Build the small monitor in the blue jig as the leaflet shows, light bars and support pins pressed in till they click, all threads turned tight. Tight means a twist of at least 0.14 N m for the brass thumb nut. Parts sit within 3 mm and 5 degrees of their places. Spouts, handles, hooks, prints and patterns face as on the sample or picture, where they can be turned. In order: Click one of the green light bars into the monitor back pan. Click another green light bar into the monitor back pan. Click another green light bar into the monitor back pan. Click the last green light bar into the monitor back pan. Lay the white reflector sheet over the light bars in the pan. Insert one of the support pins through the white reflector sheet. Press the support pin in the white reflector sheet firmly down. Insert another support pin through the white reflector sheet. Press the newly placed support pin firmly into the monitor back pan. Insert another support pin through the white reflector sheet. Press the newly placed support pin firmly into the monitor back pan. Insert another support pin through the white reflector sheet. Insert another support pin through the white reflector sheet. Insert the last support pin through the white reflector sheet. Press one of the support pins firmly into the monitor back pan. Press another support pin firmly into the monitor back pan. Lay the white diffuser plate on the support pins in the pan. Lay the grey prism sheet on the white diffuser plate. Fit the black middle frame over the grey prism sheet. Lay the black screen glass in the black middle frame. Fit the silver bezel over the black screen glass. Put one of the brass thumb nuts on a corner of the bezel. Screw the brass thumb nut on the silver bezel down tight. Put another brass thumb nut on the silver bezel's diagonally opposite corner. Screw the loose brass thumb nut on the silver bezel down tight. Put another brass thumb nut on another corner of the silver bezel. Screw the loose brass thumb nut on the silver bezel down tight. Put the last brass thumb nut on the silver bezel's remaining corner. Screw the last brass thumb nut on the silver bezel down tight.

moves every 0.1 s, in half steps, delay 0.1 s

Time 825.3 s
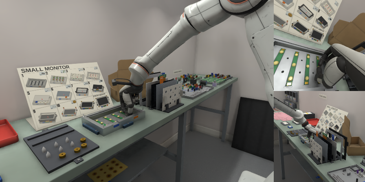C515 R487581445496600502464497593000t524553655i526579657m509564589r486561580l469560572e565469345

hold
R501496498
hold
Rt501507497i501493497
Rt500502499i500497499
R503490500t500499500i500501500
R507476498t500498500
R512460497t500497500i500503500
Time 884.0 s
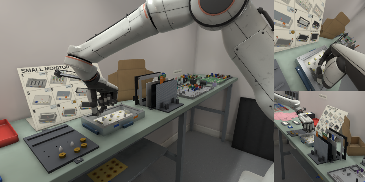C515 R462569419500600503528497596000t525551654i526580657m509563592r486560582l469559574e545477338

R556504583502484501500
R556512583502484501500
R553516576503484500500
R540526557503488500500
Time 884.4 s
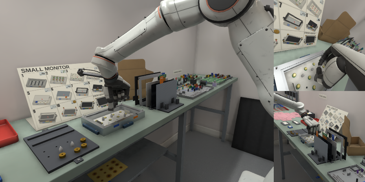C515 R474571437500600503516497599000t525551654i526580657m509563592r486560582l469559574e552474343

R524532535502494501500
R511528515502498501500
R504520505
hold
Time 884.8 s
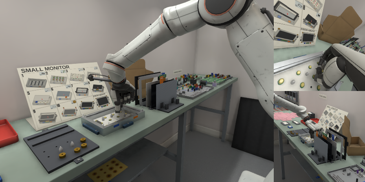C515 R479577444500600503511497599000t525551654i526580657m509563592r486560582l469559574e554475347

R501500498
hold
hold
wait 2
R501502498t501511496i502489494m500500502r500500501l501499501
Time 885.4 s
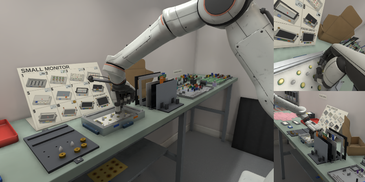C515 R479578444500600504511496599000t525551654i526580657m509563592r486560582l469559574e553475347

R501506498503498500500t503522490i504479487r500499502l501499502
R501508498t505532481i507470478m500500501r500500501l501499500
R501508498500500500500t505532480m500501498r500501498l500501499
R501510498t505533480i506470478m500501497l500501498
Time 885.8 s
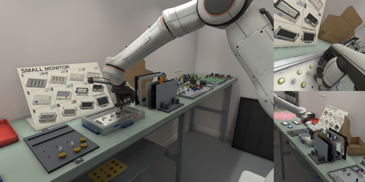C515 R479579444500600505510495599000t524553654i527579656m509563593r486559583l470558575e553475347

R503514500m500501497r499501497l500501498
R503518500
R504524498
R504530498
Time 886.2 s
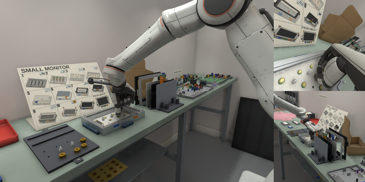C515 R479580444499600505510495599000t523553654i526579656m509564590r485560580l469559573e553475347

R503532500
R504526498
hold
hold
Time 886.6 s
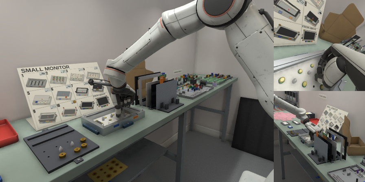C515 R479581444499600504510496599000t523553654i526579656m509564590r485560580l469559573e552476348

R503522500
R503518500t505525486i505476485
R503512500t501509496i501491496
R503506500t500499500i500501500
R503502500
R501498498t500498500i500502500
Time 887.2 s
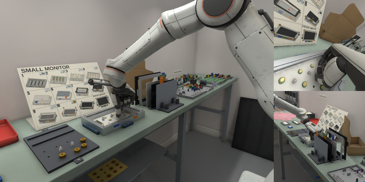C515 R479581444499600504510496599000t522552654i526579656m509564590r485560580l469559573e552476348

R501490498t500498500i500502500
R500480493t501496500i500504500
R491466476i500504500m500500501r500500501l500500501
R480460456500502500500i499503500m500499507r500498506l500500504
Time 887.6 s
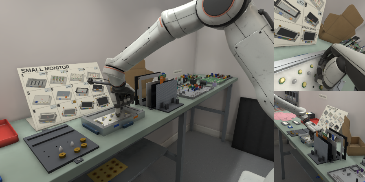C515 R478579444500600504511496599003t523550654i526583656m509564590r485560580l469559573e553475347

R468464435500504500500m500499508r500498505l500499505
R460474416500504500500t501500501i499501500m500500508r501496506l501497507
R456482408498504499500t501500501m500500503r501497505l501499504
R456488408498504499500m500500503r501498505
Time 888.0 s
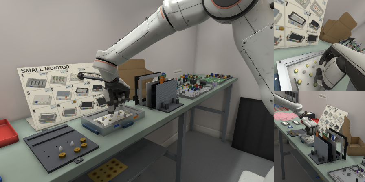C515 R472572430499600505513495599006t523547654i525586656m509563597r486558586l469558578e553473340

R456492408498504499500m500500503r500500503l501500502
R457494406498504499500r500500503l500500502
R455496405m499500503r499501502
R456500408497504500500m499500503r500501502l500499502
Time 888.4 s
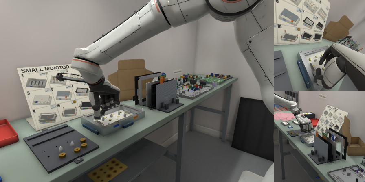C515 R461570410500600505516495599006t524547655i525587656m509563601r486556591l469557582e550472333

R456500408497504500500r500501502
R454502407498504499500m500500503
R456502408498504499500i500499500l501499501
R454506407497504500500m500500502
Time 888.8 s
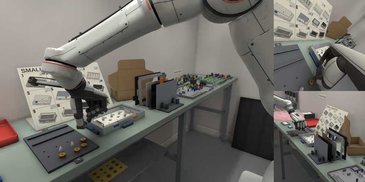C515 R451570390500600505519495598006t524547655i525587656m509562604r486557593l469556584e544474328

R458510412m500500501
R463514418497502500500
R475514442
R483510465499502502500
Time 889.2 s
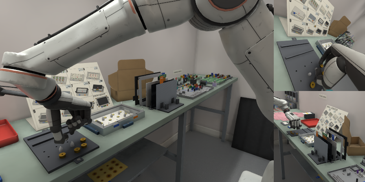C515 R441573371500600505522495598006t524547655i525587657m509562605r486557594l470555584e537479322

R493506485
hold
hold
hold
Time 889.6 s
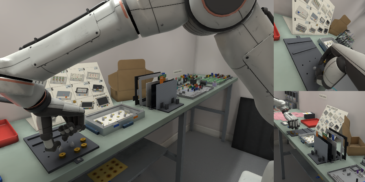C515 R439574366500600505523495597006t524547655i525587657m509562605r486557594l470555584e535481320

hold
hold
R496514502
R492532504498500499500
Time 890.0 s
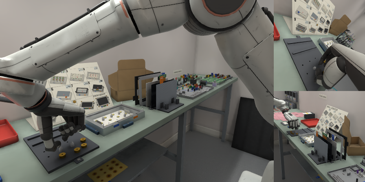C515 R439574366500600504522496597006t524547655i525587657m509562605r486557594l470555584e535481320

R495534504
R499522502t500503500i500497500
R503510500t500505500i500495500
R503504500
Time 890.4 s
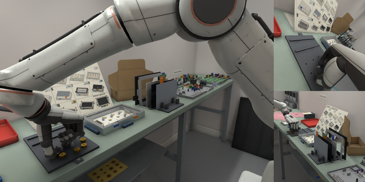C515 R437581366501600504522496597004t524549655i525586657m509562605r486557594l470555584e531483321

R503500500t500504500i501495500
Rt500503500i501495500
Rt500499499i500499499
Rt500501498i500498498m500500498r500501498l500500498
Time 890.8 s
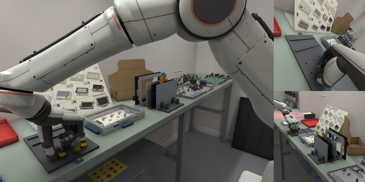C515 R437582366501600504522496597000t524552655i526581658m509562605r486557594l470555584e531483321

Rt501502498i500497498m500499495r500500496l501500496
R503496500t501504499r500500496
R503490500t501503499m500500495r499500496l501501496
R502484501i501497499m500500495r499500496l501501496
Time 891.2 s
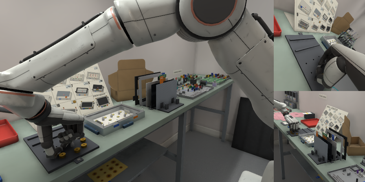C515 R437581366501600504522496597000t524552654i526581656m509561601r486557590l470555581e531483321

R505476506t501503499r500500496
R516468519m500500496r500501496l500501497
R527462535499502502500m500500496r500501496l500501497
R540462557
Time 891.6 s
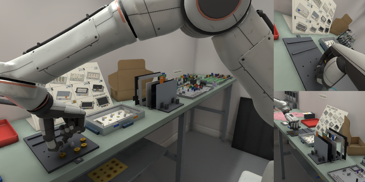C515 R439576369500600504523496597000t525552654i526581657m509561595r486557585l470557576e533482321

R550464574500502500500m500501497r499502498l500501498
R554474579501504498500
R557482581
R556490583500502500500m500501499r500502499
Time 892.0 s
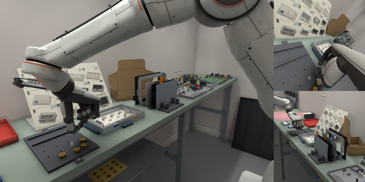C515 R450570385500600503525497597000t525552654i526581657m509562592r486559582l469558574e541476326

R557492581500504500500
R558496583
R557500581503502500500
R557502581503504500500
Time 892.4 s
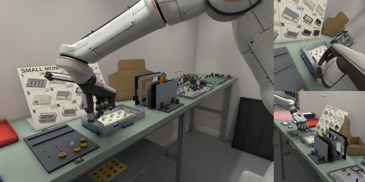C515 R462569403501600502526498596000t525552654i526581657m509563591r486561582l469558574e548473331

R557506581
R555512580502502501500
R552516575502502501500
R538524553503504500500
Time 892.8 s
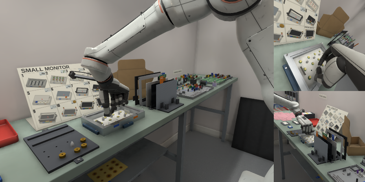C515 R474571421500600502528498596000t525552654i526581657m509563591r486561582l469558574e552472337

R524530532
R511528515
R505518504
R501508498
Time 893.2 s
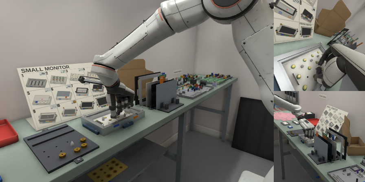C515 R478577428501600503529497596000t525552654i526581657m509563591r486561582l469558574e552473340

hold
hold
hold
R501500498t501512495i501489495m500499502r500499501l501500502
R502504497t503523488i504479488m500499503r500499502
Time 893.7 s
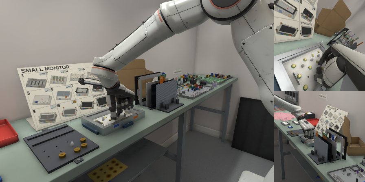C515 R478578428501600504529496595000t525552654i526581657m509563591r486561582l469558574e552473340

R502506497t505533480i506470479m500500501r500499500l501500501
R503506500i507470479m500501498r500501498l500501499
R502510501t506533479i507469478r500501497l500501498
R503514500m500501497l500501498
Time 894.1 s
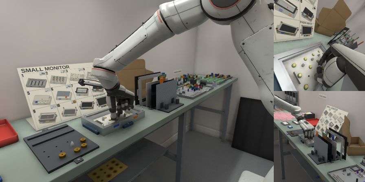C515 R478579427501600504530496595000t524554654i526580657m509563593r486560583l470558575e552473341

R503518500r499501498
R503524500500500500500
R503526500
R506524499
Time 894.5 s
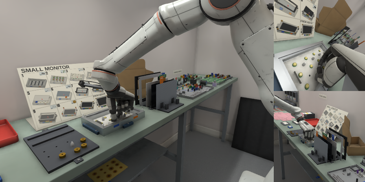C515 R478581427500600504529496595000t523554654i526580656m509564589r485561580l469559573e551474341

R506526499
hold
hold
R504522501
R503518500t504525486i505475485
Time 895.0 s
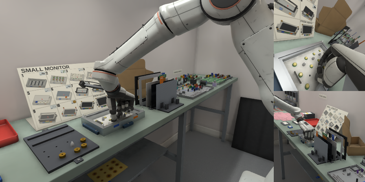C515 R478581427500600504529496595000t523554654i526580656m509564589r485561580l469559573e551474341

R503512500t502509496i502491496
R503506500t500499500i500501500
R503504500
R503500500t500498500i499502500
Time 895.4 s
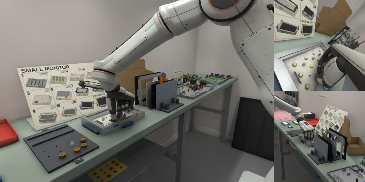C515 R478581427500600504529496595000t523553654i526581657m509564589r485561580l469559573e551474341

R503490500t500497500i499502500
R499478494t500496500i499504500
R490460480i500504500m500500501r500500501l500500501
R481448461500502500500t501498500m500499507r500500504l500500504
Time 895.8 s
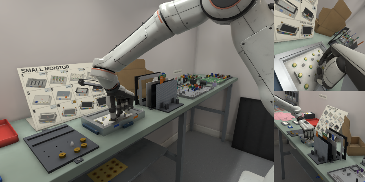C515 R478578426501600504530496595004t523549654i525584657m509564589r485561580l469559573e552473340

R468450442500504500500t501499501i500501500m500497510r500497508l501497507
R458462425500504500500t501499501m500498511r500498505l502495506
R453474416500504500500m500500508r501496506l501497505
R451484412498504499500r501498505l501499504
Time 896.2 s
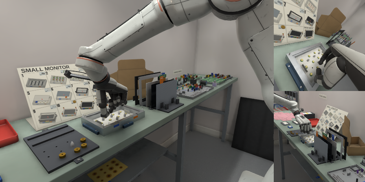C515 R470568412500600505532495595005t524548655i525586657m509561600r485559587l469555580e552472335

R451494412498506499500m500500503l500501504
R449502411m500500503r500500503l501500503
R449510411497504500500r499501502
R449514411497504500500
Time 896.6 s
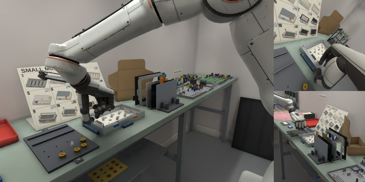C515 R458568393501600505535495593005t524547655i525586657m509562605r486557592l470555584e546474329

R454522417497504500500r500500501
R458526425497504500500
R470522446
R483516465499502502500
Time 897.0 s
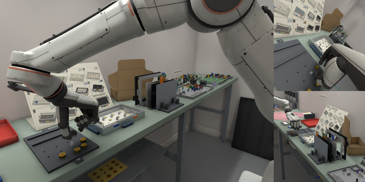C515 R447573376501600504539496592006t524547655i525586657m509562606r486557594l470555585e537479324

R493506485
hold
hold
hold
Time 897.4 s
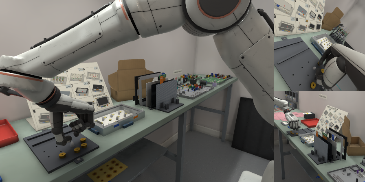C515 R446574372500600504539496592006t524547655i525586657m509562606r486557594l470555585e535481323

hold
R498518503
R494534505498498499500
R496536505
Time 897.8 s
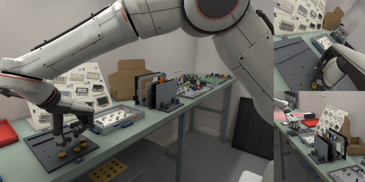C515 R445575373500600504539496592006t524547655i525586657m509562606r486557594l470555585e534481323

R500522503500500500500t500503500i500497500
R503512500t500505500i500495500
R503504500
R503502500t500504500i500495500
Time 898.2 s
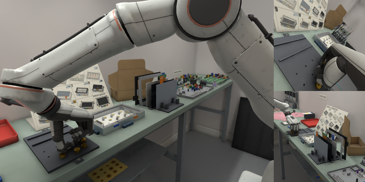C515 R444582373501600503539496592000t524551655i525583657m509562606r486557594l470555585e532484324

Rt500498500i500499500
Rt500500499i500498499m500500498r500500499l500500499
Rt501502498i501497498m500499495r500500496l501500496
Rt500501499i500499499
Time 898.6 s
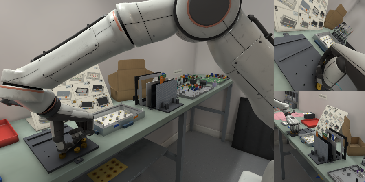C515 R444582373501600503539497592000t524551654i526581657m509562604r486557593l470555584e532484324

R503496500t500502499i500498499m500500495r500500496l501501496
R503492500m500500496r500501497l500501497
R503484502m500501497r499501497
R505476506r499501498l500501498
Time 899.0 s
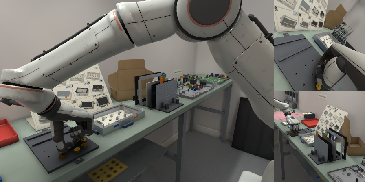C515 R444581373501600503539497592000t524551654i526581656m509561598r486557588l470556579e532483324

R513468519500498500500
R524464538500494500500
R535464560500492500500
R543470576500492500500
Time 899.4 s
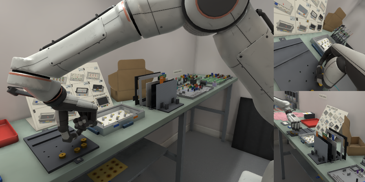C515 R448574379501600503536496593000t524551654i526581656m509562597r486558586l470557578e535480325

R550478584500490500500
R550486584502490501500m500500499r500501499
R552492585502490501500t501503499m500500498r500501498
R550498584502490501500i501497499m500501497r500502498l500500498
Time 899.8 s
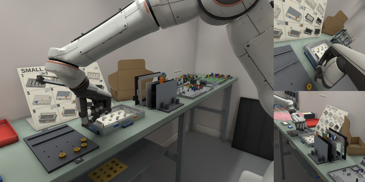C515 R458571398501600503529497596000t524551654i526581656m509562597r486558586l470557578e544475330

R548504583502490501500m500501497r500501497l500501498
R545510578502492501500m500501497r500501497l500501498
R535522558503494500500t500503499i500497499r500501498l501501498
R522532534503496500500m500500498r500501498
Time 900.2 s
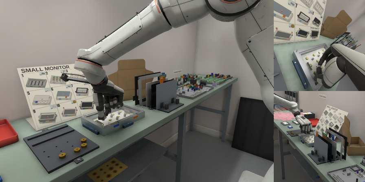C515 R468572415500600503522497598000t525552654i526580656m510563593r486559583l469558575e551472335

R511528515
R505518504
R501508498
Rt500502499i500498499m500500502r500500501l500500501
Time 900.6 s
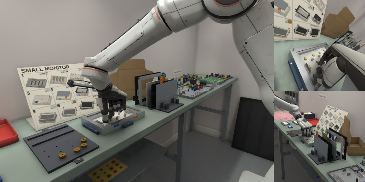C515 R470578418501600504521496598000t524552654i526580656m510563592r486560582l470558574e550473337

Rm500499503r500499502l500499502
Rm499499504r500499503
Rt501503499i501497499r500499503l501499503
R503500500t501508497i501492496l501500501
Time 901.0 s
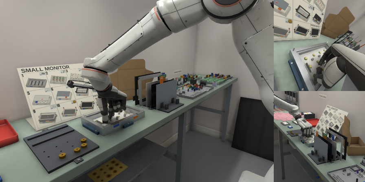C515 R470578418501600504521496598000t524552654i526580657m509562594r486559584l469558576e550473337

R503504500t502514494i503487493m500501499r499501499l501500500
R503506500t502516493i503485492m500501497r499501497l500501497
R502506501m500501496r500501496
R503510500m500501496r500501496l500501497
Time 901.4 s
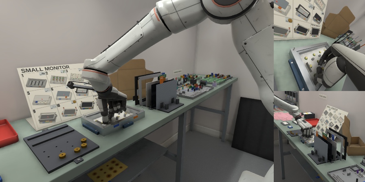C515 R470579418501600504521496598000t525553654i527580656m509563594r486559584l469558576e550473337

R503514500t502517492i502484491l500501498
R503518500t503520490i503481489m500501498r499501498l500501498
R504522501t504523488i505478487
R506526499t505526485i505475485
